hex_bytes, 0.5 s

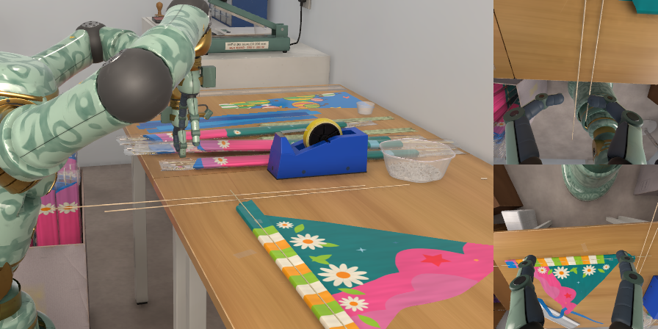R -81 316 1084, 0 100 0, -29 0 96, 83, tips 0 -49 96, 0 49 97. L -123 457 1394, 0 100 0, 28 0 -96, 22, tips 0 17 85, 0 -16 85. Camera 1271, 1 32 95, 100 -3 0

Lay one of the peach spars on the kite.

8008008008008008000008008008008008008007C382E9FA8027FC81ED7080082A80B800823802
